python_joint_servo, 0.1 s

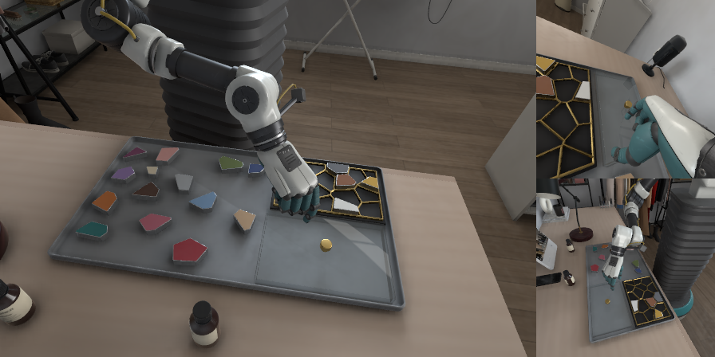R joints -13 40 97 19 -50 35, 390 -476 71, 0 0 -100, 93 -37 0, 38, tips 15 11 124, 15 83 126, 7 44 74, -10 40 66, -22 39 59. Torso joints 429. Base. Camera 488 -883 544, -25 67 -70, 92 40 5
arm.servo_j([-0.230, 0.706, 1.696, 0.331, -0.868, 0.611])
arm.gripper.move(0.038)
arm.move_thumb(0.015, 0.011, 0.124)
arm.move_index(0.015, 0.083, 0.126)
arm.move_middle(0.007, 0.044, 0.074)
arm.move_ring(-0.010, 0.040, 0.066)
arm.move_little(-0.022, 0.039, 0.059)
torso.move(0.429)
base.move(0.000, 0.000, 0.000)

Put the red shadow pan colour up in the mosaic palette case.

arm.servo_j([-0.361, 0.794, 1.710, 0.191, -0.891, 1.038])
arm.move_middle(0.007, 0.044, 0.073)
arm.move_little(-0.021, 0.039, 0.059)
